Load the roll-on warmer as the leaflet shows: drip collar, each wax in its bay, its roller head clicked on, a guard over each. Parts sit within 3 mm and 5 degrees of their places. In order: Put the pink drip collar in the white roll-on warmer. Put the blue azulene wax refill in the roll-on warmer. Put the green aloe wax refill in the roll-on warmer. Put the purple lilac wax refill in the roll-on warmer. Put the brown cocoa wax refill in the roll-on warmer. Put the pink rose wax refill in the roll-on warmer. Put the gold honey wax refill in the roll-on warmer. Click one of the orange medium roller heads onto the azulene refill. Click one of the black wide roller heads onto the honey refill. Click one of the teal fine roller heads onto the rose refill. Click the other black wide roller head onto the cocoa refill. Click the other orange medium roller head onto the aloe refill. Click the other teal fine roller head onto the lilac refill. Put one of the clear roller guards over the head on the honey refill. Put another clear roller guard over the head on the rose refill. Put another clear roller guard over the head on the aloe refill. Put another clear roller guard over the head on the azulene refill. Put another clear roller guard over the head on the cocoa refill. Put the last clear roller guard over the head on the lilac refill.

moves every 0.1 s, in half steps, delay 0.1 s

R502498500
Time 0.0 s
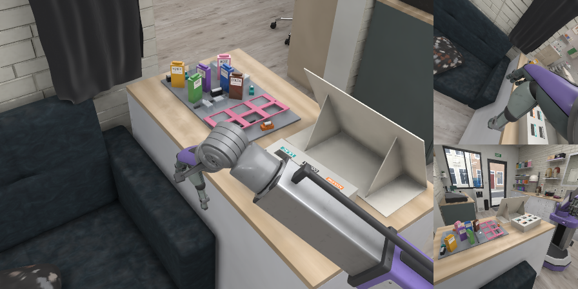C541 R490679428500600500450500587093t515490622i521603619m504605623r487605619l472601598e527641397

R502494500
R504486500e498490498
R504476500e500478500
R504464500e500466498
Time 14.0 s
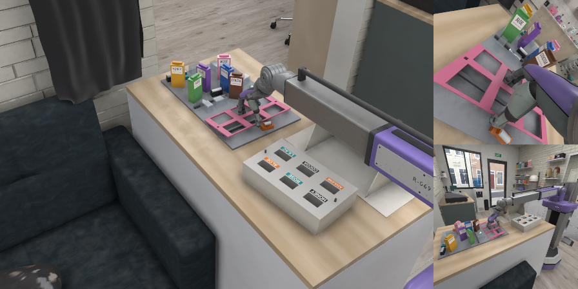C541 R532738568506599491444511582073t515497623i524584623m506585622r491531575l482531567e561682530

Rr500499496l502500496
Rr500499496l501500496
Rr500499496l501499496
R502496500
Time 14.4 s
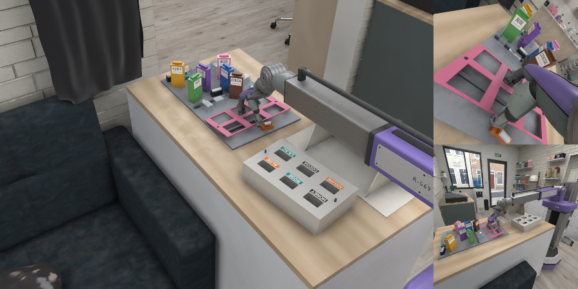C541 R532738568506599491444511582073t515497623i524584623m506585622r492530571l483531562e561682530

R502480498m500494500r500499496l501500497
R504458496500502500500
R507430483500508500500r500500496l500501498
R512416469502516500500
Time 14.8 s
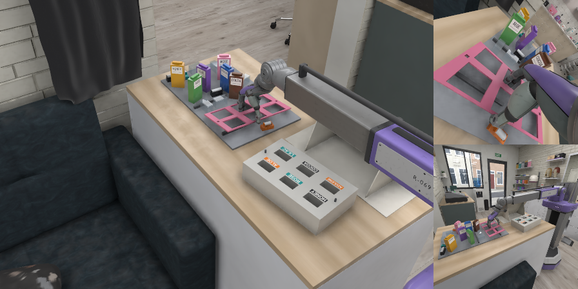C541 R533730567506599490446511584073t515497623i524584623m506586623r492529567l483531558e561675529

R516420447502526500500r500500496
R521438430502534500500
R522462420502538500500
R524478420504540500500
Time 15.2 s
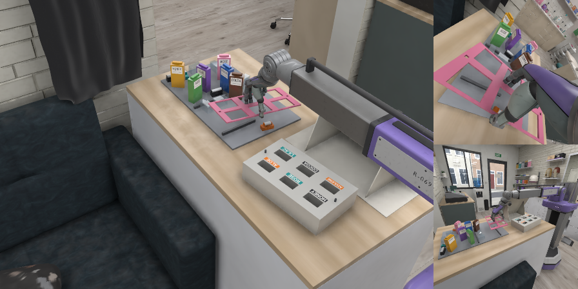C541 R536718556504600491462510592073t515497623i524584623m506585623r492529565l483531557e562666518

R524488420504540500500
R525492422502540500500
R522492420502540500500
R523492422502540500500
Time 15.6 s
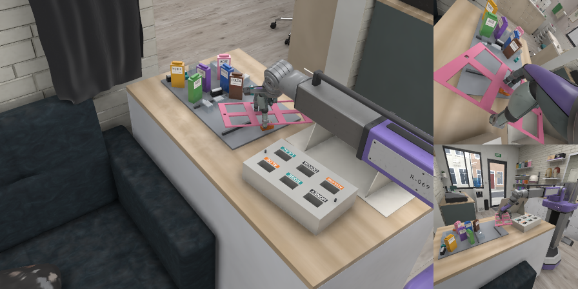C541 R541716538501600493493507600073t515497623i524584623m506585623r492528564l483531557e562663495

R524492420502538498500
R524492420502540498500
R524492420502540498500
R524492420502540498500
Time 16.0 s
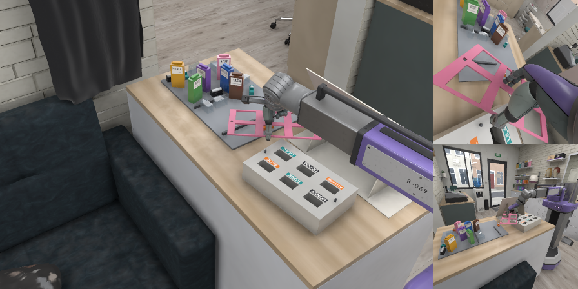C541 R545714524500600495518505598073t514497623i524584623m506586623r492528564l483531557e561663482

R525492422502538498500t503512500l501500500
R524492420502540498500
R523492422500540498500
R523492422500540496500
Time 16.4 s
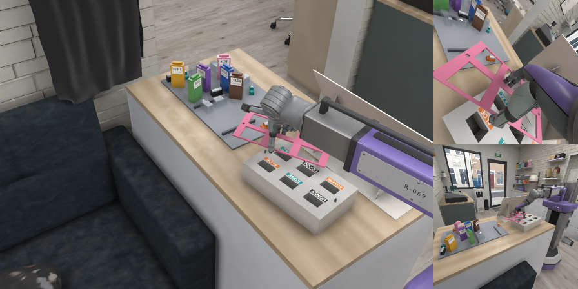C541 R550713508499600497545503589073t516497623i524585623m506586623r492528564l483531556e560662468

R523492422500538496500t499511500
R523494422500538498500
R523506426500538498500
R521522434500534496500
